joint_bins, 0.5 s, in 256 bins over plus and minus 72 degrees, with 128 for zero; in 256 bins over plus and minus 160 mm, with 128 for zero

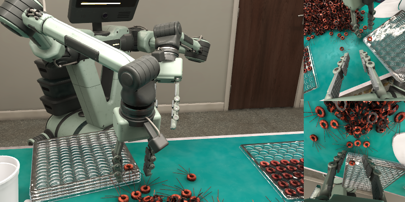R joints -56 141 32 66 -42 84 36, 596 -370 52, -21 12 -97, -52 -86 0, 53. L joints 87 -2 -71 78 -109 78 21, 582 -238 121, 29 -44 -85, -84 -55 0, 34. Torso joints 238. Camera 954 -748 408, -59 73 -35, 78 63 0

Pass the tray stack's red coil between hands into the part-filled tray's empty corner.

127 128 128 127 128 129 127 18 128 128 128 128 128 128 128 74 128
